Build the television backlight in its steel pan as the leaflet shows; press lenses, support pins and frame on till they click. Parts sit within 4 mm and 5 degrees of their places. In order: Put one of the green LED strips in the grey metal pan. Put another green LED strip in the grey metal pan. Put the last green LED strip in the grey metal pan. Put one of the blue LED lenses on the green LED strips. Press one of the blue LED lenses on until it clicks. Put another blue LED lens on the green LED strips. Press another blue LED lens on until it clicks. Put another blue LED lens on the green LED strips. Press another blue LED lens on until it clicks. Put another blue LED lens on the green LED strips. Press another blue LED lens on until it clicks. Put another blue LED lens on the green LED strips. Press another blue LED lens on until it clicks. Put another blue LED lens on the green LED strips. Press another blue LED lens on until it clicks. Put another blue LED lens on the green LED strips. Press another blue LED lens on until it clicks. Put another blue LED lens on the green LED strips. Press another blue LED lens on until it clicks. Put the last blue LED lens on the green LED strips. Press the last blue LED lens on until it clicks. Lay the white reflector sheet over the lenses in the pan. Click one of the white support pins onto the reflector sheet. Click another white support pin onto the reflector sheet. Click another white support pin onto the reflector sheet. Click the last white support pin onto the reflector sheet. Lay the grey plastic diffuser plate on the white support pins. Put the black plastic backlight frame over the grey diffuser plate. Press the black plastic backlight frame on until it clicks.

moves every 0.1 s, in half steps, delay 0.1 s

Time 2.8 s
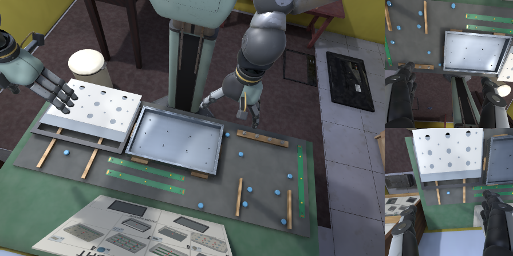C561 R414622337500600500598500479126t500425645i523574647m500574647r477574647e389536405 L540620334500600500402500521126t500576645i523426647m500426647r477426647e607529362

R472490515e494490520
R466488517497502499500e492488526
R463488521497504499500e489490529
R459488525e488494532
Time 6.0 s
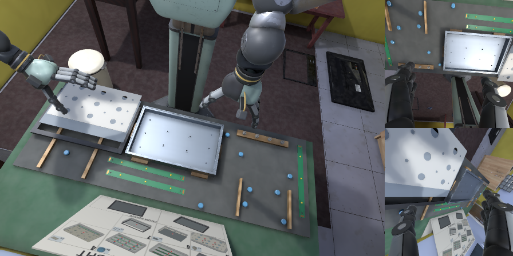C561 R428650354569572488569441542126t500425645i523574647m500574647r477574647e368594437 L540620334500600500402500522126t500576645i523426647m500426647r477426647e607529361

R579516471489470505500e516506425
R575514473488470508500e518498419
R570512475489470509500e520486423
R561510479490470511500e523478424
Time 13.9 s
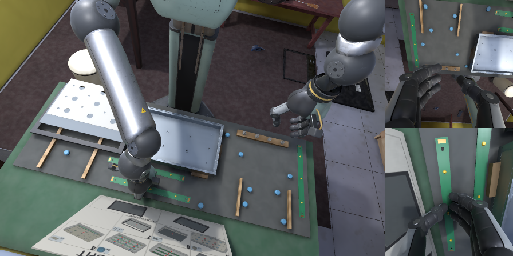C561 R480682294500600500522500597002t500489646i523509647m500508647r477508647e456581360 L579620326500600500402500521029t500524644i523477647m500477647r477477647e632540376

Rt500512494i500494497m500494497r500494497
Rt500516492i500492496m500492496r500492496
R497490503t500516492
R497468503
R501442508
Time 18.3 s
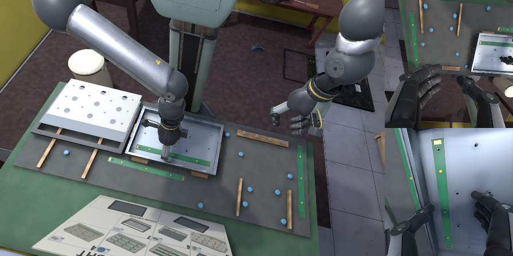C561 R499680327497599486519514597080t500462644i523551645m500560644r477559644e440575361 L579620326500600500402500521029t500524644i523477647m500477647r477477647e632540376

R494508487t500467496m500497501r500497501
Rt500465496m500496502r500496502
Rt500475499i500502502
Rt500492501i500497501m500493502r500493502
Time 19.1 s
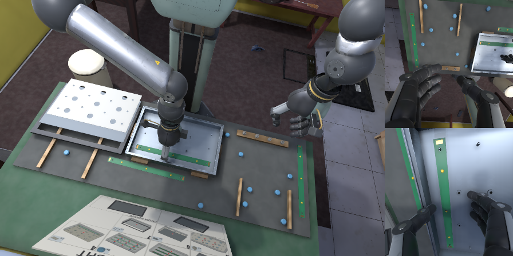C561 R499679326498599486519514597065t500468644i523542647m500550646r477548647e440575361 L579620326500600500402500521029t500524644i523477647m500477647r477477647e632540376

Rt500493501i500502500m500494500r500496500
R496506500t500489501i500505500m500498500r500500501
R496500500t500487501i500506500m500501501r500503500
R495486498t500486501i500507500m500503501r500504500
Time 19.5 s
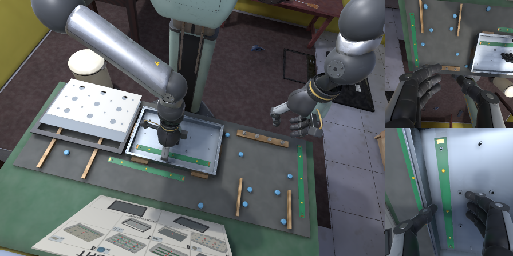C561 R499680326498599485519515597058t500468644i523541646m500544646r477542647e440575361 L579620326500600500402500521029t500524644i523477647m500477647r477477647e632540376

R496466495t500486501r500505500
R491450480500502500500t500492501i500496500m500495500r500496500
R483446457506502499500t500491500i500498500m500498500r500498500
R476458436510502498500t500493500i500502500m500502500r500502500
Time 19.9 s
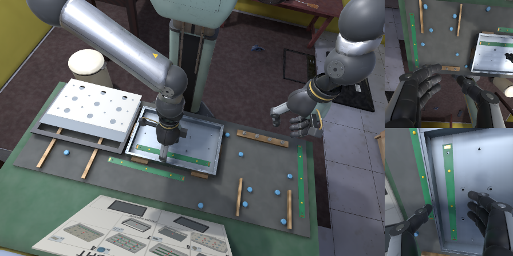C561 R497670321498599487520514597068t500457645i523543646m500543647r477543647e439569362 L579620326500600500402500521029t500524644i523477647m500477647r477477647e632540376

R471482421512504497500t500492500i500506500m500506500r500506500
R468502415514504498500
R471514421516504497500
R477520440512502497500
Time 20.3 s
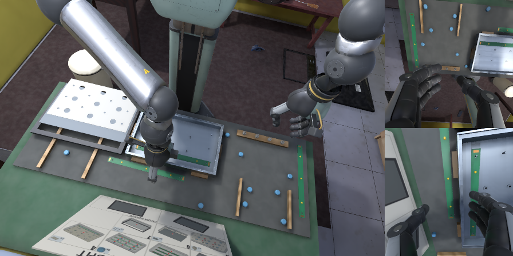C561 R491668306499600497523504597080t500450645i523548646m500548647r477548647e444570361 L579620326500600500402500521029t500524644i523477647m500477647r477477647e632540376

R486530465e552524498
R492528488
R495514498
hold
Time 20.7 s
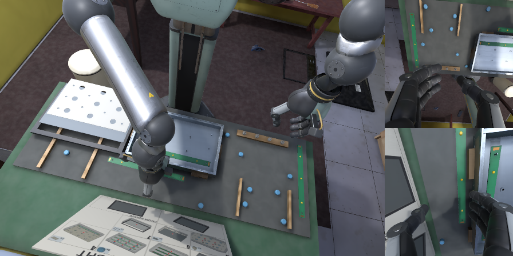C561 R489674299500600500523500597081t500449645i523549646m500549647r477549647e454575360 L579620326500600500402500521029t500524644i523477647m500477647r477477647e632540376

hold
hold
R501518502
R502536504501500502500
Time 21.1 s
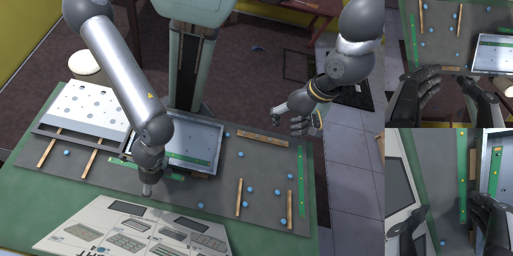C561 R489674298500600500523500597081t500449645i523549646m500549647r477549647e454575360 L579620326500600500402500521029t500524644i523477647m500477647r477477647e632540376

R500540504501498502500
R501532502
R497528503
R501526506
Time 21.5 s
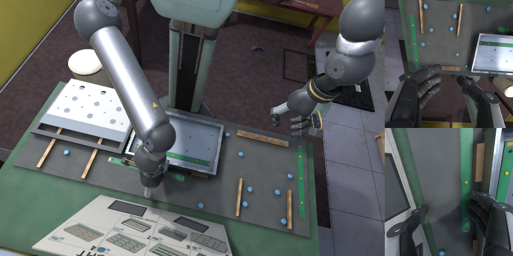C561 R489681298499600501522499597081t500449645i523547647m500548647r477549647e458580360 L579620326500600500402500521029t500524644i523477647m500477647r477477647e632540376

R501516506498500501500
Ri500503500
hold
Rm500502500
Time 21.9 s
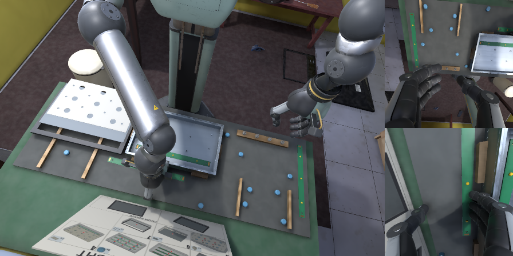C561 R489683298499600501522499597081t500450645i523547647m500548647r477549647e459582360 L579620326500600500402500521029t500524644i523477647m500477647r477477647e632540376

Ri500504500
R500508500
R497508493i500505500r500501500
R497506488
R495506485
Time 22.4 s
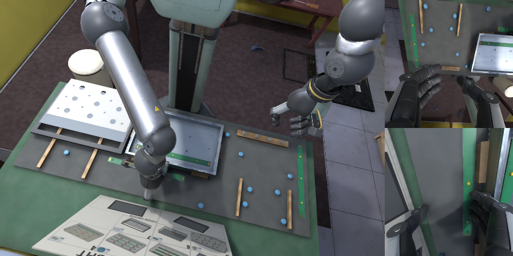C561 R489683297499600501522499597083t500450645i523550647m500550646r477551646e461583360 L579620326500600500402500521029t500524644i523477647m500477647r477477647e632540376

R494504483r500497500
R495504485i500499500m500498500
R494502487i500498500r500498501
R494500487i500497500m500497500r500498501
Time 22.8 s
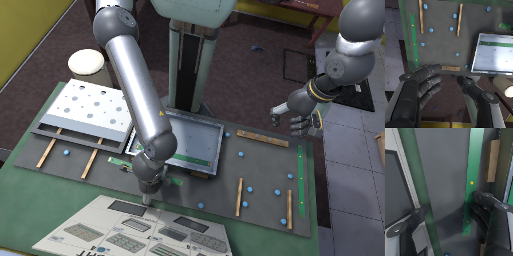C561 R488683293499600501522499597084t500450645i523553646m500551646r477550646e467586361 L579620326500600500402500521029t500524644i523477647m500477647r477477647e632540376

R496492491i500496500
R498488496m500498500
R498490501m500499500
Rr500501499
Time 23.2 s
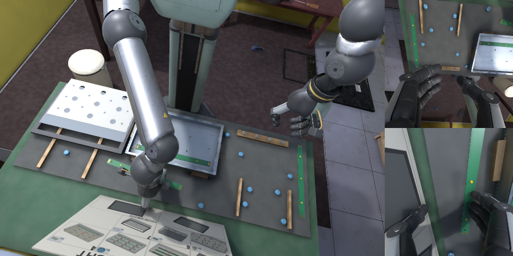C561 R488681291499600500522500597081t500450645i523550646m500549646r477548647e470587362 L579620326500600500402500521029t500524644i523477647m500477647r477477647e632540376

hold
Rr500501500
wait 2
R496500506
R497498508
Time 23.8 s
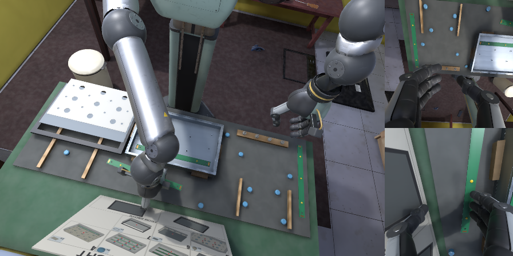C561 R488681291499600500522500597082t500449645i523549646m500549646r477549647e470587362 L579620326500600500402500521029t500524644i523477647m500477647r477477647e632540376

hold
hold
hold
R496478506t500503500i500496500m500496500r500497500
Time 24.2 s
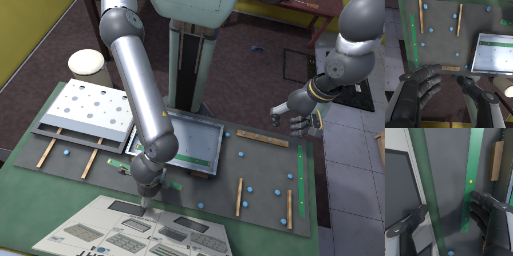C561 R488681291499600500522500597082t500449645i523549646m500549646r477549647e469586362 L579620326500600500402500521029t500524644i523477647m500477647r477477647e632540376

R493454510t500507500i500492500m500492500r500493500
R476442524t500510500i500490500m500490500r500490500
R457444541t500510500i500489500m500489500r500489500
R441464553501500497500t500508500i500488500m500488500r500489500
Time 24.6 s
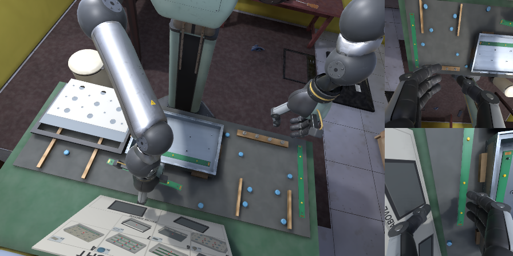C561 R483669295499600500522501597064t500457645i523539646m500539646r477540647e453574360 L579620326499600500402499521029t500524644i523477647m500477647r477477647e632540376

R437498559501500497500t500506500i500488500m500488500r500489500
R454524545t500508500i500488500m500488500r500488500
R479534522t500510500i500488500m500488500r500488500
R494526511t500512500i500488500m500488500r500488500
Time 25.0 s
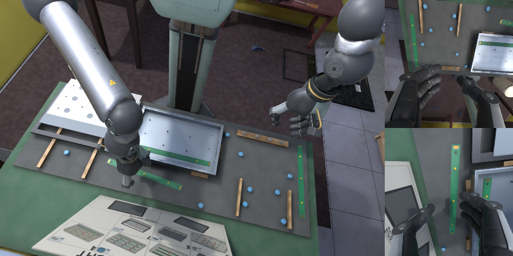C561 R473671304500600500523500597045t500464645i523527646m500527646r477529647e436572362 L579620326500600500402500521029t500524644i523477647m500477647r477477647e632540376

Rt500512500i500488500m500488500r500488500
Rt500512500i500495500m500495500r500494500
Rt500513500i500495500m500495500r500494500
R496502502t500504499r500497499
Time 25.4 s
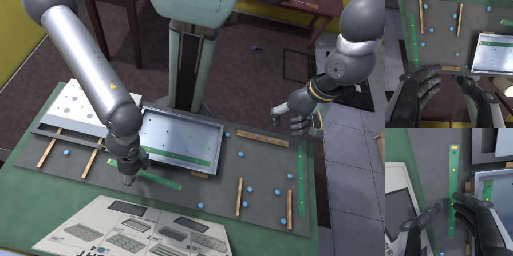C561 R473673304500600500522500597021t500477645i523516647m500516647r477517647e435573362 L579620326500600500402500521029t500524644i523477647m500477647r477477647e632540376

Rt500514494i500490497m500490497r500490497
Rt500503500i500498500m500499500r500498500
R497500499499502498500t500497501i500506501m500506501r500505501
R494500492499508498500t500490502i500512501m500512501r500511501
